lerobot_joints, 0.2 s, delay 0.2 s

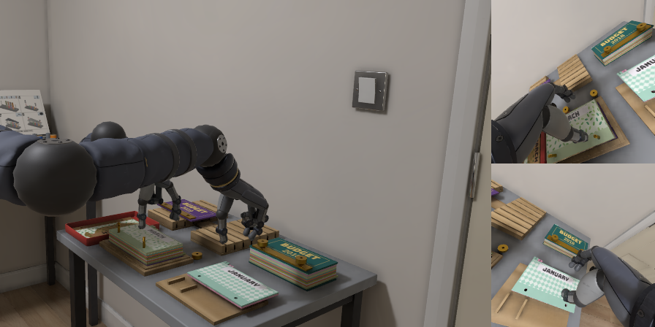R joints 91 67 -91 99 77 -54 33, 588 -326 131, -2 12 -99, 100 10 -1, 46, tips 15 16 124, 24 77 125, 6 78 125, -10 40 66, -21 39 59. L joints 59 -2 -64 96 17 -112 81, 514 -88 101, 3 -6 -100, -97 -22 -2, 73, tips 16 -4 126, 24 -92 126, 6 -93 125, -10 -41 66, -21 -39 59. Torso joints 604. Base. Camera 103 -1150 482, 50 84 -21, 86 -51 4
{"right_j1.pos": 90.7, "right_j2.pos": 67.3, "right_j3.pos": -91.2, "right_j4.pos": 99.4, "right_j5.pos": 77.4, "right_j6.pos": -54.4, "right_j7.pos": 33.0, "right_grip.pos": 48, "right_thumb_x.pos": 15.2, "right_thumb_y.pos": 16.3, "right_thumb_z.pos": 124.1, "right_index_x.pos": 23.8, "right_index_y.pos": 77.0, "right_index_z.pos": 125.2, "right_middle_x.pos": 5.9, "right_middle_y.pos": 77.5, "right_middle_z.pos": 124.9, "right_ring_x.pos": -10.1, "right_ring_y.pos": 40.4, "right_ring_z.pos": 66.1, "right_little_x.pos": -21.0, "right_little_y.pos": 38.7, "right_little_z.pos": 59.4, "left_j1.pos": 59.1, "left_j2.pos": -2.5, "left_j3.pos": -64.2, "left_j4.pos": 96.5, "left_j5.pos": 17.0, "left_j6.pos": -111.9, "left_j7.pos": 80.6, "left_grip.pos": 76, "left_thumb_x.pos": 15.5, "left_thumb_y.pos": -4.2, "left_thumb_z.pos": 126.2, "left_index_x.pos": 23.7, "left_index_y.pos": -91.9, "left_index_z.pos": 125.6, "left_middle_x.pos": 6.4, "left_middle_y.pos": -92.9, "left_middle_z.pos": 125.5, "left_ring_x.pos": -9.8, "left_ring_y.pos": -40.5, "left_ring_z.pos": 65.7, "left_little_x.pos": -21.2, "left_little_y.pos": -38.6, "left_little_z.pos": 59.5, "t1.pos": 604.5, "forward.pos": 0.0, "left.pos": 0.0, "turn_left.pos": 0.0}

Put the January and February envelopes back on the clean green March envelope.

{"right_j1.pos": 85.1, "right_j2.pos": 70.6, "right_j3.pos": -90.9, "right_j4.pos": 85.7, "right_j5.pos": 90.5, "right_j6.pos": -46.2, "right_j7.pos": 15.8, "right_grip.pos": 47, "right_thumb_x.pos": 15.2, "right_thumb_y.pos": 16.3, "right_thumb_z.pos": 124.1, "right_index_x.pos": 23.8, "right_index_y.pos": 77.1, "right_index_z.pos": 125.2, "right_middle_x.pos": 5.9, "right_middle_y.pos": 77.6, "right_middle_z.pos": 124.9, "right_ring_x.pos": -10.1, "right_ring_y.pos": 40.4, "right_ring_z.pos": 65.6, "right_little_x.pos": -20.7, "right_little_y.pos": 38.8, "right_little_z.pos": 59.3, "left_j1.pos": 70.4, "left_j2.pos": -11.4, "left_j3.pos": -75.1, "left_j4.pos": 74.6, "left_j5.pos": 27.5, "left_j6.pos": -95.7, "left_j7.pos": 95.2, "left_grip.pos": 53, "left_thumb_x.pos": 15.2, "left_thumb_y.pos": -14.2, "left_thumb_z.pos": 124.7, "left_index_x.pos": 23.7, "left_index_y.pos": -80.3, "left_index_z.pos": 125.4, "left_middle_x.pos": 6.3, "left_middle_y.pos": -79.0, "left_middle_z.pos": 125.3, "left_ring_x.pos": -9.8, "left_ring_y.pos": -40.2, "left_ring_z.pos": 65.1, "left_little_x.pos": -20.9, "left_little_y.pos": -38.6, "left_little_z.pos": 59.6, "t1.pos": 603.5, "forward.pos": 0.0, "left.pos": 0.0, "turn_left.pos": 0.0}
